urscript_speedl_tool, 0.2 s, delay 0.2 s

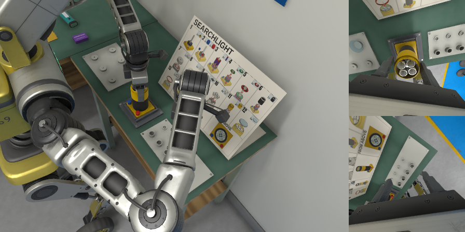R 73 677 405, 0 100 0, -15 0 -99, 80. L -75 742 610, 0 100 0, 19 0 -98, 69. Base. Camera 860, 5 83 56, 100 -6 0

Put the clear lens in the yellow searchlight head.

speedl(in_tool([0.000, 0.000, 0.000, 0.00, 0.00, 0.00]), a=5) # right
rq_move(70) # right
speedl(in_tool([0.046, -0.027, -0.128, 0.00, 0.00, -0.04]), a=5) # left
rq_move(96) # left
set_base([0.000, 0.000, 0.00])
